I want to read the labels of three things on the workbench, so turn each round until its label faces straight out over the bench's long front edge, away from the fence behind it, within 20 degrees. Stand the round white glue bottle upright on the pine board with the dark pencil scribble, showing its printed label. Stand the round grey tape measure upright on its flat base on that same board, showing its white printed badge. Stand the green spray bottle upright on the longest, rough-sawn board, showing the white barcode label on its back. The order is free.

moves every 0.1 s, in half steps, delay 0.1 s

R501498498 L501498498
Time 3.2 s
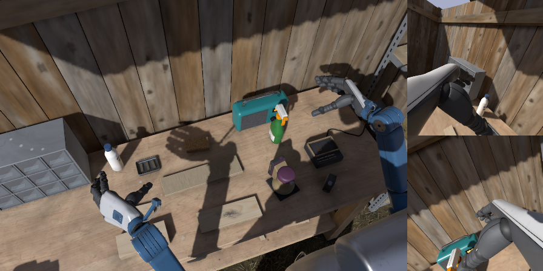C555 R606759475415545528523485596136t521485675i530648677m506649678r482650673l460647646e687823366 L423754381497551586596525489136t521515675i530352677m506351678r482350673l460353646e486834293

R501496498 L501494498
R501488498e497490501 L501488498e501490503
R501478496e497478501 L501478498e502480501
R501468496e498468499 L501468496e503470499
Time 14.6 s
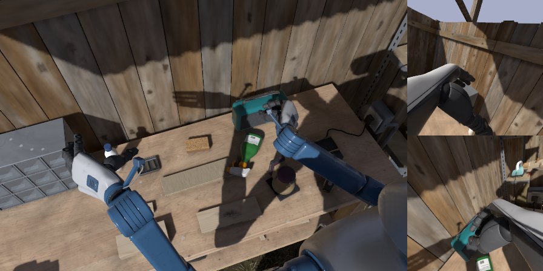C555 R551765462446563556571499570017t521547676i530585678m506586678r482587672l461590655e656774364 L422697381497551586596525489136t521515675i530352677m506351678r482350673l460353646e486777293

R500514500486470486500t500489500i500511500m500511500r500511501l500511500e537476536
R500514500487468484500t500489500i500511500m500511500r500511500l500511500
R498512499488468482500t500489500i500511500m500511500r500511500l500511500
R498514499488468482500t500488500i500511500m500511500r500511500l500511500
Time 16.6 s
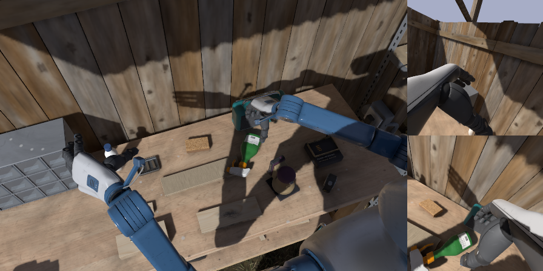C555 R544787458492600497463500593112t521500677i530633678m506633678r482633673l460635652e667747398 L422697381497552586596525489136t521515675i530352677m506351678r482350673l460353646e486777293

R492516493509470482500
R492516493509470482500
R493518491510470485500
R493518491512470485500
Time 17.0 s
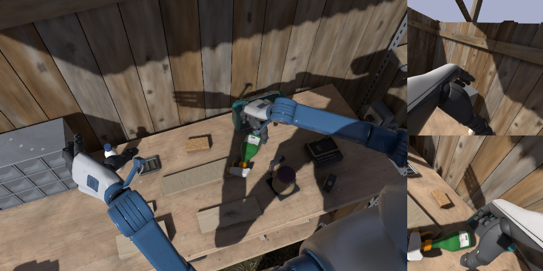C555 R542792457506600504442500582112t521500677i530633678m506633678r482633673l460635652e665743401 L422697381497551586596525489136t521515675i530352677m506351678r482350673l460353646e486777293

R496518490512470485500
R496518490514470486500e497484512
R495518491515470489500
R496518490515470489500
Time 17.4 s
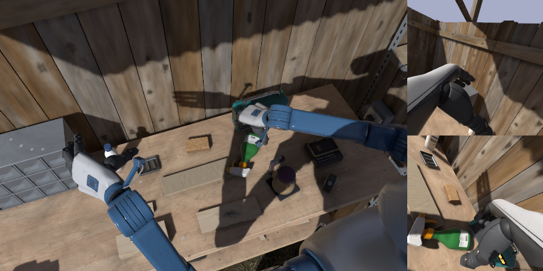C555 R541796455515597517425500566112t521500677i530633678m506633678r482633673l460635652e665740403 L422697381497551586596525489136t521515675i530352677m506351678r482350673l460353646e486777293

R497520490515470489500
R497518490515472489500
R497518490514476493500
R497514490513478494500
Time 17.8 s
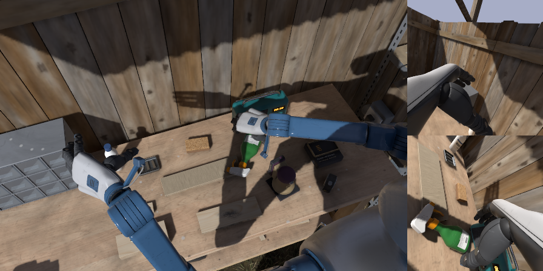C555 R540800454518593532413500549112t521500677i530633678m506633678r482633673l460635652e666739404 L422697381497551586596525489136t521515675i530352677m506351678r482350673l460353646e486777293

R500510494510482496500
R500506496507488498500
R501502496
hold
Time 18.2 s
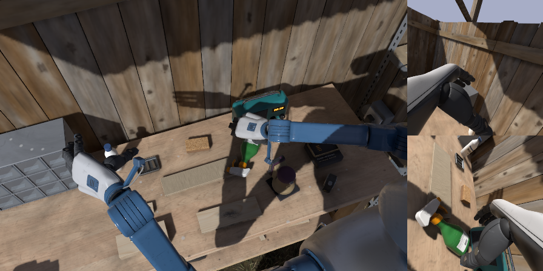C555 R539802454517590539408500540112t521500677i530633678m506633678r482633673l460635652e667739404 L422697381497551586596525489136t521515675i530352677m506351678r482350673l460353646e486777293

hold
R504514501
R505534504
R507554505e492512493
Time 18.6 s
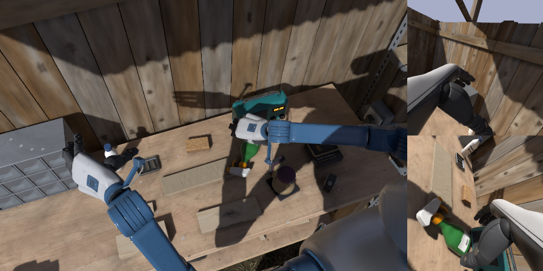C555 R540806455517591538408500540112t521500677i530633678m506633678r482633673l460635652e667740403 L422697381497551586596525489136t521515675i530352677m506351678r482350673l460353646e486777293

R508562507500500500500
R508560507
R507548505
R507536505
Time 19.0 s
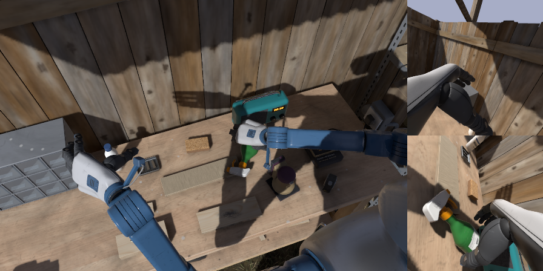C555 R540818456517591538408501540112t521500677i530633678m506633678r482633673l460635652e666743401 L422697381497552586596525489136t521515675i530352677m506351678r482350673l460353646e486777293

R505528504t500502500i500498500m500498500r500499500l500499501
R506522502t500505500i500495500m500495500r500495500l500496502
R503514499t500505500r500492500l500496502
R503506499t500505500i500495500m500495500r500496500l501494502
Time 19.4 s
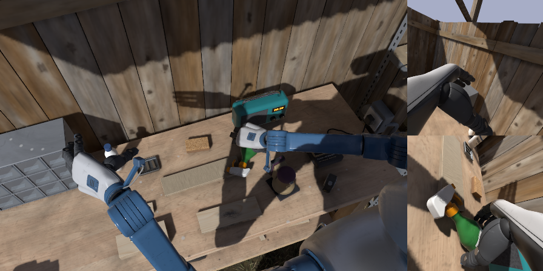C555 R541824457517591538408500540104t521504677i530629678m506629678r482629673l460632653e665746399 L422697381497551586596525489136t521515675i530352677m506351678r482350673l460353646e486777293

Rt500505500i500495500m500495500r500496500l501498501
Rt500505500i500495500m500495500r500497500l500498501
Rt500504500i500498500m500499500
R503498499t500501500i500499500m500499500r500499500
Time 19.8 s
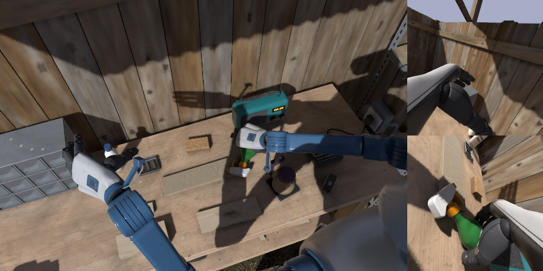C555 R541825457517591538408500540093t521509677i530624678m506624678r482624673l461627655e665746398 L422697381497551586596525489136t521515675i530352677m506351678r482350673l460353646e486777293

Rt500503500i500496500m500496500r500497500l500497500
Rt500505500i500495500m500495500r500495500l500496500
Ri500495500m500495500l500495500
Rt500505500i500495500m500495500r500495500l500496500
Rt500504500i500495500m500495500r500495500l500495500
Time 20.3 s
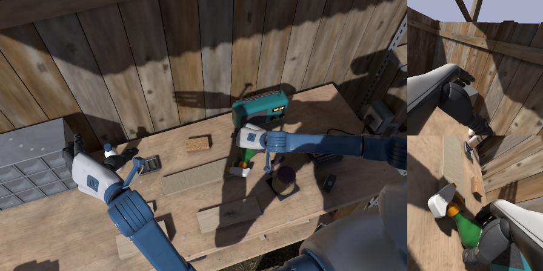C555 R541825457517591538408500540084t522514677i530619678m506619678r482620673l461622655e665746398 L422697381497551586596525489136t521515675i530352677m506351678r482350673l460353646e486777293

Rt500504500i500495500m500495500r500495500l500496500
Rt500504500i500495500m500499500r500495500l500496500
Rt500501500i500499500r500495500l500496500
Rt500513499i500494499m500496499
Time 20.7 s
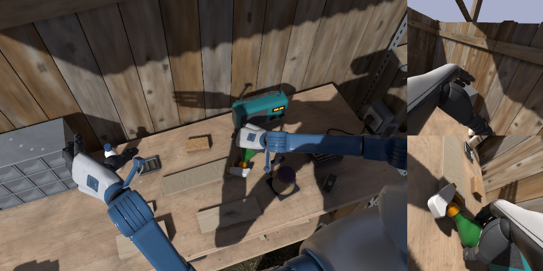C555 R541825457517591538408500540077t522517677i530614678m506616678r482613673l461616655e665746398 L422697381497551586596525489136t521515675i530352677m506351678r482350673l460353646e486777293

Rt501525497i500488499m500493499l500498500
Rt502532495i500484498m500491498
R503494499m500491498
R503480499t502532495i499481498m500488498r500495499l500497500
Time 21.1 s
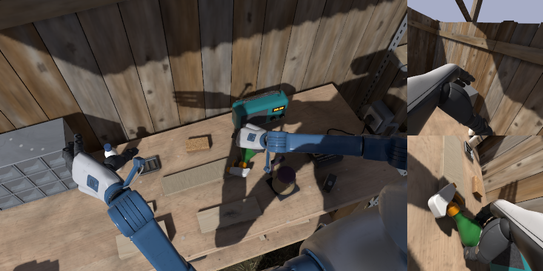C555 R541825457517591538408500540074t522520676i530614678m506616678r482611673l461613655e665746398 L422697381497551586596525489136t521515675i530352677m506351678r482350673l460353646e486777293

R501462498t502531495
R499438497499504502500
R498422495495510502500e494476521
R494418493492520503500e481480520
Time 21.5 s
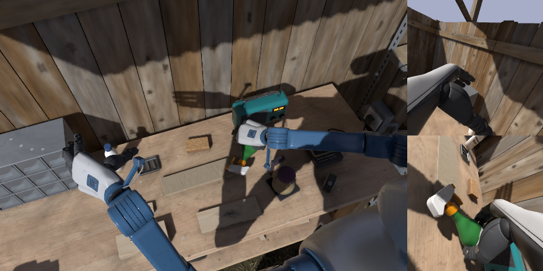C555 R541814457517591537410500543073t523519677i530613678m506615678r482609672l461611655e666743401 L422697381497551586596525489136t521515675i530352677m506351678r482350673l460353646e486777293

R490426494490530504500e470492512
R488444493487534506500t499532494e462502504
R488456493486534507500e461506500
R488466491488534508500e463510496
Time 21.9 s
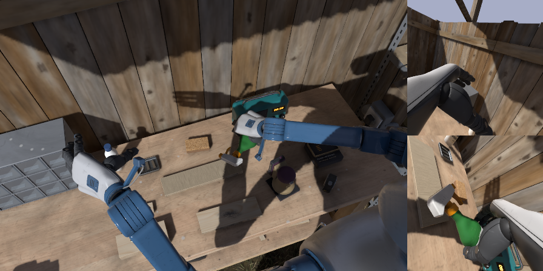C555 R538802455520595524423500563073t523519677i529613678m505614678r482609672l461611655e660743402 L422697381497551586596525489136t521515675i530352677m506351678r482350673l460353646e486777293

R491468490490536509500e462512493
R491470490492534510500e464512494
R490470492491534512500e464510492
R490472492491534512500e463512490
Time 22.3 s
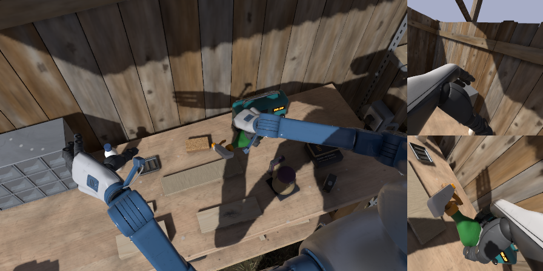C555 R536798453517598514439500579073t523519677i529613678m505614678r482609672l461611655e656745400 L422697381497551586596525489136t521515675i530352677m506351678r482350673l460353646e486777293

R491472490494534510500e465512490
R492472488496534511500e465512490
R491470490495534513500e466512489
R491470490495534513500e466512489
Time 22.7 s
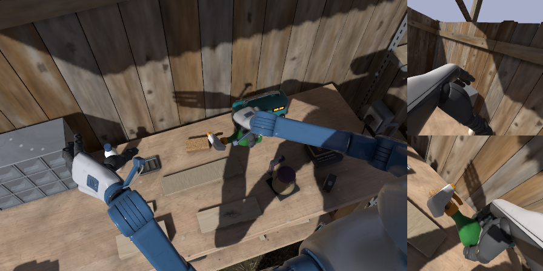C555 R533792451509600504465500594073t522519677i529613678m505615678r482609672l461611655e648749397 L422697381497551586596525489136t521515675i530352677m506351678r482350673l460353646e486777293

R494474489496534511500e467512487
R492474488497534512500t499532494r501497500e467512487
R492472488499534514500
R492474488499534514500
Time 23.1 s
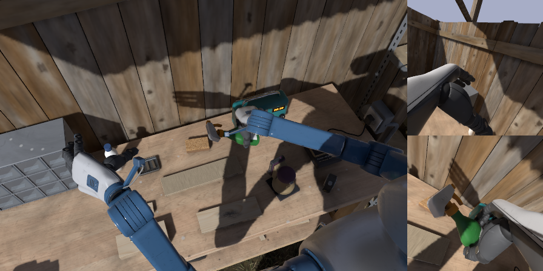C555 R530787449499600500491500600073t522519677i529613678m505615678r482610673l461611655e642753393 L422697381497552586596525489136t521515675i530352677m506351678r482350673l460353646e486777293

R494476489500532515500
R493480486502532516500
R493484484502532516500
R491490484503530519500
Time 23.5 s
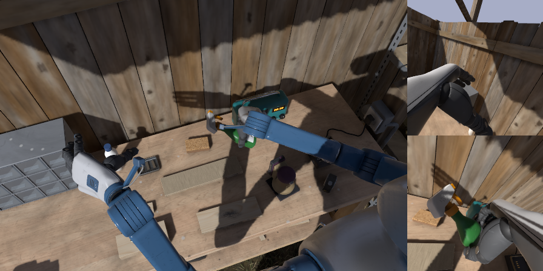C555 R527783446487599502516500599073t521519677i529613678m505615678r482610673l461611655e637757388 L422697381497552586596525489136t521515675i530352677m506351678r482350673l460353646e486777293

R493494484505530519500e482520474
R493498484506530522500e486522471
R493500484508528523500e488524465
R492506482511526522500e490526460
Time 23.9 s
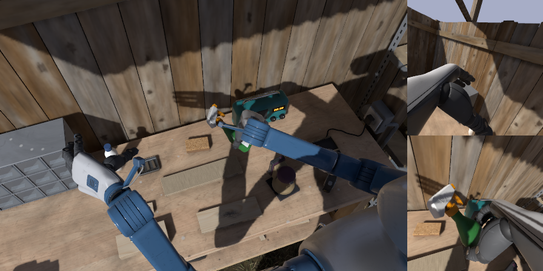C555 R525784444472595511538500593073t521519677i529613678m505615678r482610673l461611655e634763381 L422697381497551586596525489136t521515675i530352677m506351678r482350673l460353646e486777293

R493510480513526522500e491528458
R493514480515526523500e494530457
R493516480515526523500e494528457
R490516481516524524500
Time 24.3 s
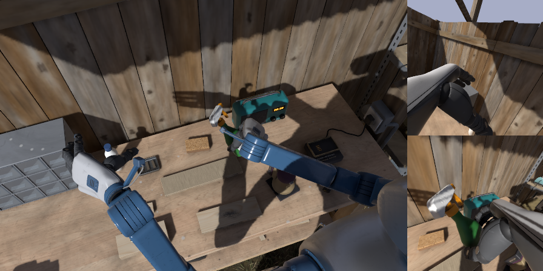C555 R522787441460588527555500583073t520519676i529613678m505615678r482610673l461611655e634769371 L422697381497551586596525489136t521515675i530352677m506351678r482350673l460353646e486777293

R490518481517524522500
R491518479517524522500
R489518478520526521500
R489518478520526519500
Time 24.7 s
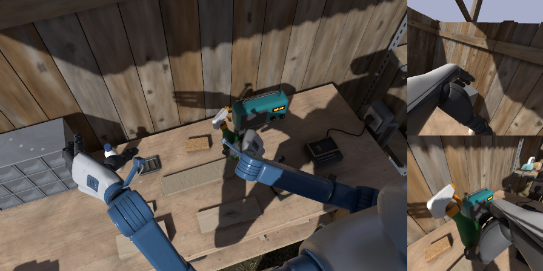C555 R518791438453576546570500571073t520519676i529613678m505615678r482610673l461611655e631775360 L422697381497552586596525489136t521515675i530352677m506351678r482350673l460353646e486777293

R488518480520524519500e474510464
R487520480522524520500t503532495e469506469
R487522480523526518500e467498487
R487526478522524515500e462488509
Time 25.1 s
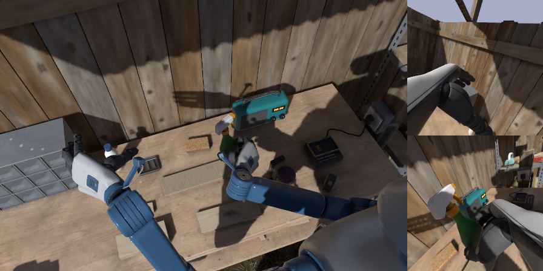C555 R515796435455560566582500557073t520519677i529613678m505615678r482610673l461611655e625776353 L422697381497552586596525489136t521515675i530352677m506351678r482350673l460353646e486777293

R488528482523524513500e459480522
R488536487519520512500e455480521
R492538488514516508500e457482515
R498536493507508505500e471484519
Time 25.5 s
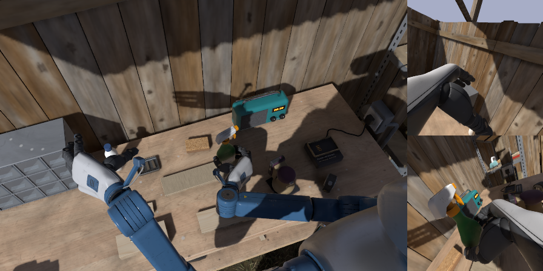C555 R512803433462544581590499543073t520519677i529613678m505615678r482610673l461611655e617773357 L422697381497552586596525489136t521515675i530352677m506351678r482350673l460353646e486777293

R501528496499502502500e484484524
R504512500t504532494e493488519
Re495496507
hold
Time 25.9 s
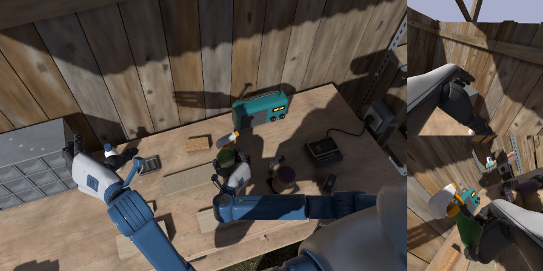C555 R512808433462543582591500542073t520519676i529613678m505615678r482610673l461611655e616771360 L422697381497552586596525489136t521515675i530352677m506351678r482350673l460353646e486777293

R501496496
hold
hold
hold
hold
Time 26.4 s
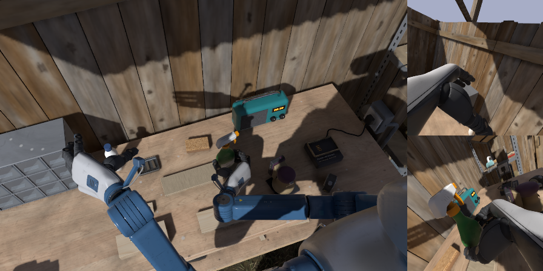C555 R512808433462544581591500542073t520519676i529613678m505615678r482609673l461611655e616771360 L422697381497551586596525489136t521515675i530352677m506351678r482350673l460353646e486777293

R503494497t504532495r500497500
hold
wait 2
R501498498502502501500
R501502496502504501500
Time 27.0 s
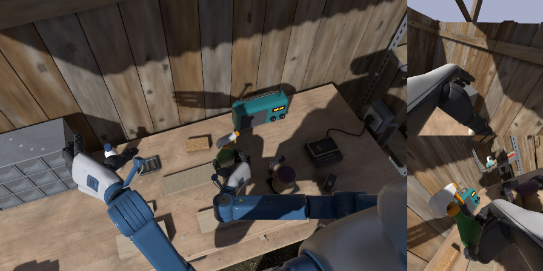C555 R512808433462544582591500542073t521519677i529613678m505615678r482609673l461611655e615771359 L422697381497551586596525489136t521515675i530352677m506351678r482350673l460353646e486777293

R502504494500506500500
R505506493500508500500e478502479
R504506495500506500500e479506470
R504508495e485506477
